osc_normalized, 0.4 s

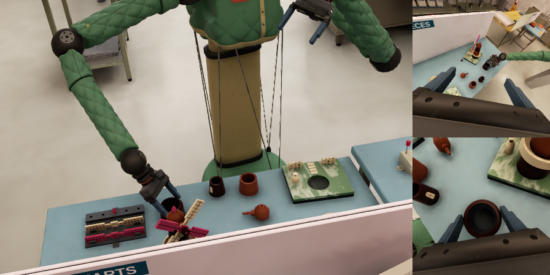R 745 -523 65, 36 45 -82, 79 -62 0, 82. L 682 -37 597, 35 -74 -57, -85 -50 13, 110. Base. Camera 1934 -627 1269, -77 16 -61, 27 96 -8

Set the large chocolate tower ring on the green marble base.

[0.038, 0.053, 0.117, -0.011, 0.000, -0.028, -0.45, 0.001, -0.003, 0.000, 0.000, 0.000, 0.000, -1.00, 0.000, 0.000, 0.000]
